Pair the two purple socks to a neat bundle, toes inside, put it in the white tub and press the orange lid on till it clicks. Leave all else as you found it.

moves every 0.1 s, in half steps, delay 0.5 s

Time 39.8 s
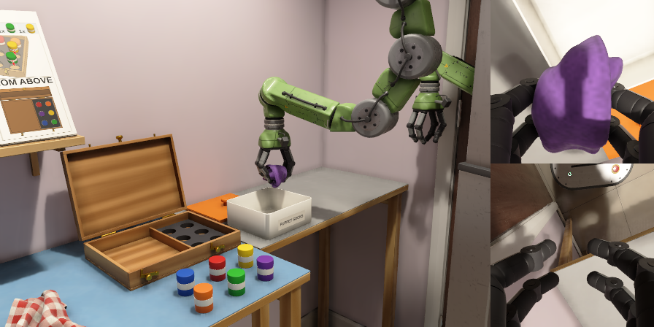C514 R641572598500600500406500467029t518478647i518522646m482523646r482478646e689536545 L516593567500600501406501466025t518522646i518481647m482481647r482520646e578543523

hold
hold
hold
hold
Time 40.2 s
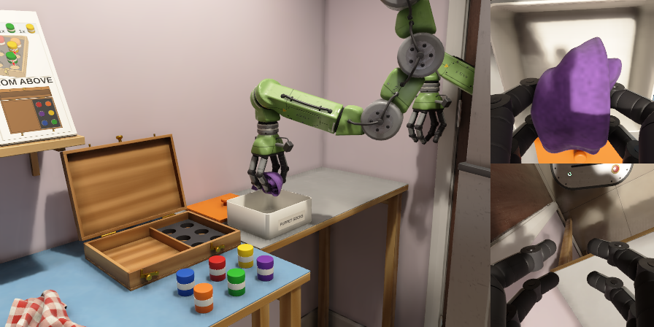C514 R641572598500600500406500467029t518478647i518522646m482523646r482478646e689536545 L510593548500600501424501435025t518522646i518481647m482481647r482520646e581543519

hold
hold
hold
hold
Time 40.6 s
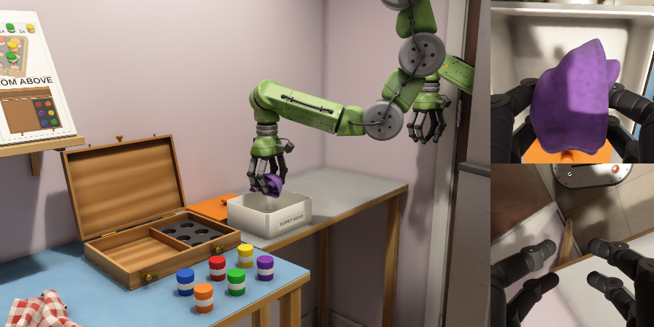C514 R641572598500600500406500467029t518478647i518522646m482523646r482478646e689536545 L510593545500600501427500431025t518522646i518481647m482481647r482520646e581543519

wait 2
L502518499
L502538499
L502564499
L500580500500498500500
L502580499
L502566499
L502546499
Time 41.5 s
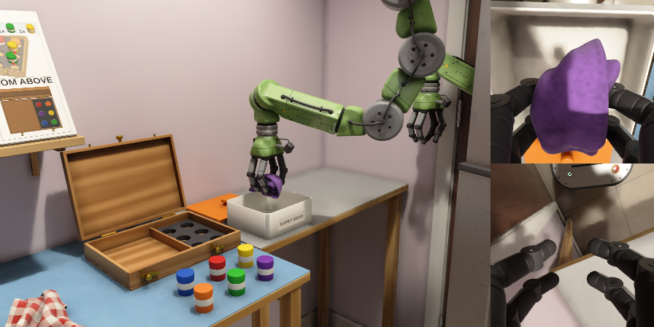C514 R641572598500600500406500467029t518478647i518522646m482523646r482478646e689536545 L510594545500600500427500431025t518522646i518481647m482481647r482520646e581544519

L502528499
L502510499
L502502499
hold
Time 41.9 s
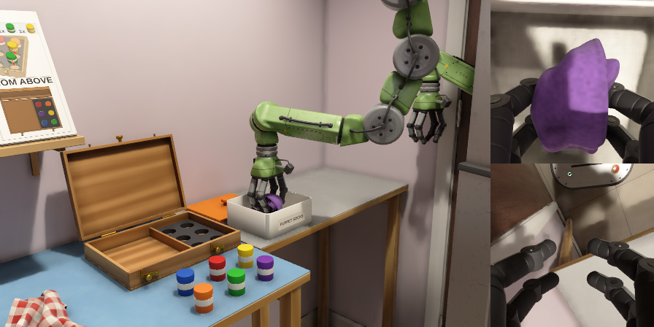C514 R641572598500600500406500467029t518478647i518522646m482523646r482478646e689536545 L510609545501600500428500431025t518522646i518481647m482481647r482520646e582546519

hold
hold
hold
hold
